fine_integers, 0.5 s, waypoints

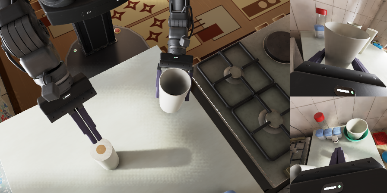R 707 -270 345, 65 7 -75, 11 -99 0, 1. L 646 12 129, 74 -56 -37, -60 -80 0, 90. Camera 901 -243 936, -34 20 -92, 51 86 0
70747,-27036,34497,-29065,-1584,-10872,141,64605,1177,12927,22164,-7439,15078,9006

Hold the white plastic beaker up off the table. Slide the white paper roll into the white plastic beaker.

68938,-27591,29188,-28973,-1152,-11198,5384,64609,1173,12939,22162,-7438,15080,8570
